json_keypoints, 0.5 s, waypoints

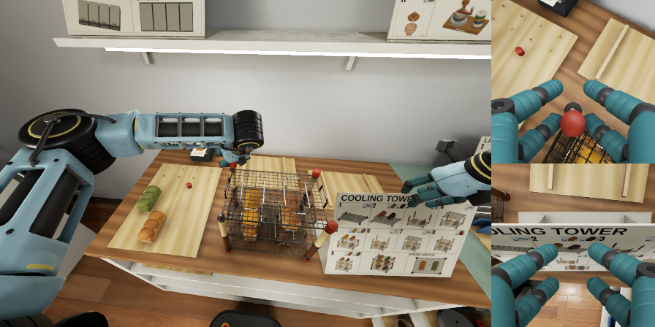R 424 -411 1162, 24 2 -97, 9 -100 0, 26, tips 18 -21 131, 19 21 131, -19 21 131, -19 -22 131. L 540 98 1146, 50 29 -82, 50 -87 0, 17, tips 18 17 131, 19 -17 131, -19 -18 132, -19 17 132. Base. Head 6 44. Camera 135 7 1518, 71 8 -70, 10 -99 0
{"right": {"points": [395.1, -413.7, 1278.6, 422.2, -388.3, 1162.1, 426.4, -434.2, 1162.2], "thumb": [18.2, -21.1, 131.1], "index": [18.6, 21.2, 131.2], "middle": [-18.6, 21.2, 130.8], "ring": [-18.6, -21.8, 130.8]}, "left": {"points": [480.1, 63.2, 1244.5, 549.0, 81.6, 1146.2, 530.4, 113.8, 1146.2], "thumb": [18.4, 16.6, 131.3], "index": [18.6, -16.8, 130.9], "middle": [-18.6, -17.5, 131.6], "ring": [-18.6, 17.3, 131.6]}, "base": [0.0, 0.0, 0.000], "head": [0.105, 0.766]}

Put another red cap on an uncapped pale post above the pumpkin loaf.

{"right": {"points": [395.2, -413.6, 1278.6, 422.2, -388.2, 1162.2, 426.4, -434.1, 1162.3], "thumb": [18.2, -21.0, 131.1], "index": [18.6, 21.1, 131.2], "middle": [-18.6, 21.0, 130.8], "ring": [-18.6, -22.2, 130.6]}, "left": {"points": [490.0, 69.7, 1240.1, 558.9, 88.1, 1141.8, 540.4, 120.2, 1141.9], "thumb": [18.4, 16.8, 131.3], "index": [18.6, -17.0, 131.6], "middle": [-18.6, -9.6, 128.6], "ring": [-18.6, 10.4, 129.5]}, "base": [-0.1, 0.1, 0.000], "head": [0.104, 0.766]}
